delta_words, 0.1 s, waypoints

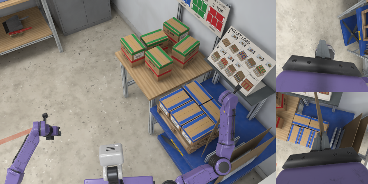R 511 1243 846, 32 82 47, 83 -1 -55, 7. L -493 1351 706, 17 92 35, 98 -17 -1, 0. Base. Camera 1705, -1 80 60, 100 2 0

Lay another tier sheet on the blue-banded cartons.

R left 60 away 90 tipnear 4 ccw 17 tipright 9 close 6 L right 1 tipaway 0 open 1 B500500500
